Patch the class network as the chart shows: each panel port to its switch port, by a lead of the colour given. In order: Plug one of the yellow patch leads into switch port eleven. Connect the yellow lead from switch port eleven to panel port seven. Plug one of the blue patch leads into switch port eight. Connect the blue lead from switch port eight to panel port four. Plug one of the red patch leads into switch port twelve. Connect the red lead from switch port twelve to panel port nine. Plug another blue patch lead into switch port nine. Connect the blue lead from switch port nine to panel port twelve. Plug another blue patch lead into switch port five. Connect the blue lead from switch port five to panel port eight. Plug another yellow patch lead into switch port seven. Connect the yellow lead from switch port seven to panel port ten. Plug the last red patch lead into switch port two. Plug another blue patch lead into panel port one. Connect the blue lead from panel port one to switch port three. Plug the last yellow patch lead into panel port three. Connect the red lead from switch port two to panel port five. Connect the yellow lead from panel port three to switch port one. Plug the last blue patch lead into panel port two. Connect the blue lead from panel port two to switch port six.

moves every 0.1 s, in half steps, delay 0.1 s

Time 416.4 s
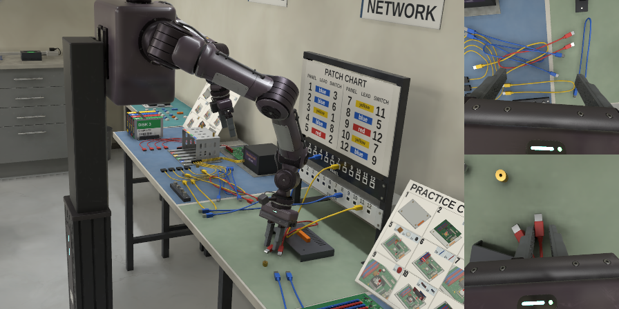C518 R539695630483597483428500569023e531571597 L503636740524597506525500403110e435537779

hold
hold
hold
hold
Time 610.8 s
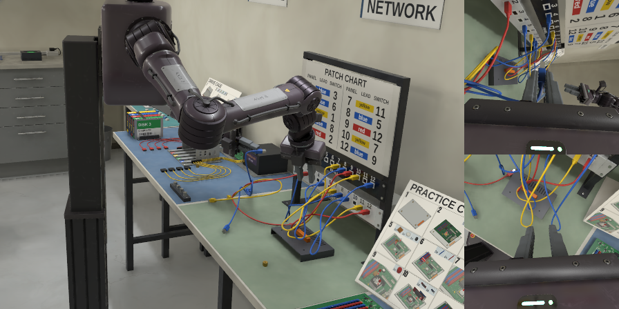C518 R557629605521591537587500451023e486572532 L530638697583515447503403477011e403596744

L526478519478472494500
L526478519480474495500
L529482518483476495500
L533488517484478494500
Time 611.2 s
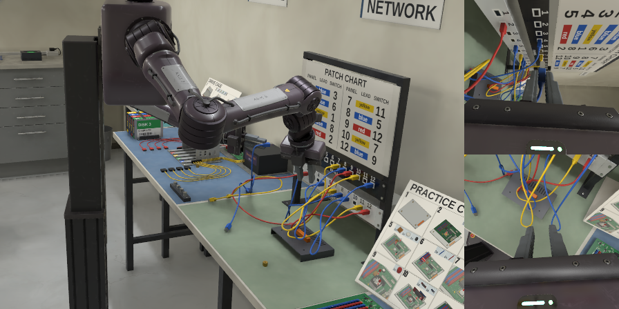C518 R557629605521591537587500451023e487572532 L536633701593505463502400493011e401602734

L543500515488486495500e533528473
L552512512494492497500e550526489
L557520512e558524493
L557522512e561522493
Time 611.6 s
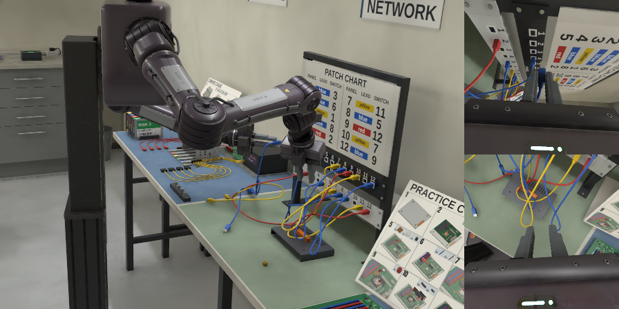C518 R557629605521591537587500451023e487572532 L547635704596500472500400500011e411607729

L550518510
L540512510
L532504510
L523498510
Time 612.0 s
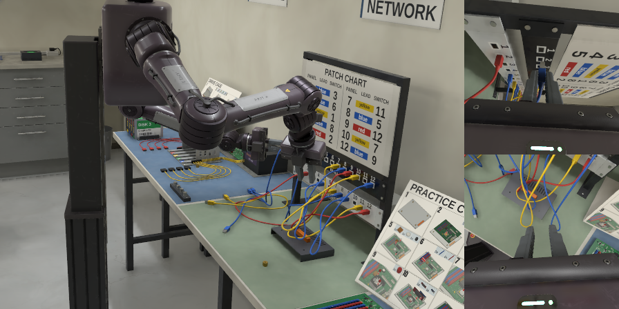C518 R557629605521591537587500451023e486572532 L558639706596500472500400500011e421610729

L513498509
L507500507
L504498504
hold
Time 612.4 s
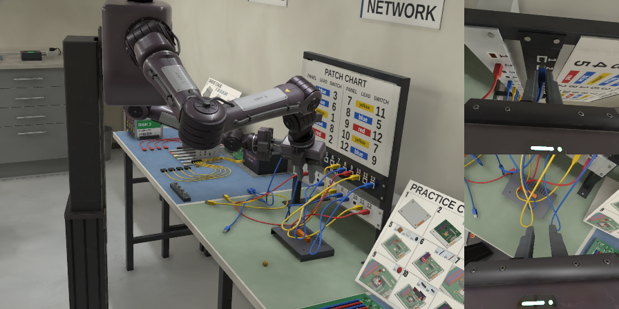C518 R557629605521591537587500451023e486572532 L562639708596500472500400500011e423610729

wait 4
L496498502
hold
hold
hold
